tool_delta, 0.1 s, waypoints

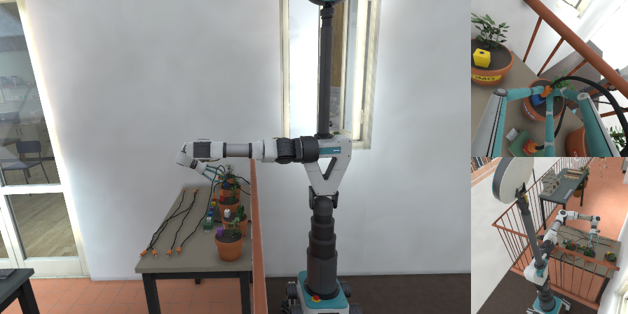R -103 590 1638, 82 53 18, 27 -8 -96, 5, tips 0 -19 197, 3 2 200, -3 2 200. Base. Camera 746, -2 27 96, 100 6 0

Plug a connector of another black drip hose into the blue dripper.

R493499504500500500569t500538483i449470460m552470460 B500500500
